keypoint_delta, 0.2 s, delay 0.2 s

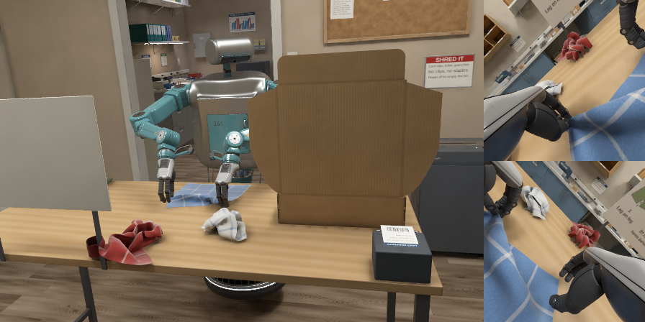R -297 503 1391, 0 100 -1, -13 -1 -99, 38, tips 15 21 124, 21 73 125, 4 73 125. L -95 517 1332, -2 100 -6, 23 6 97, 0, tips 14 -49 120, 21 -56 125, 3 -54 123. Base. Camera 536, -2 27 96, 100 7 0

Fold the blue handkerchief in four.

R514514502496500496505500504t500500500i500499500m500499500 L500500500t505477487i498523488m502509495 B500500500
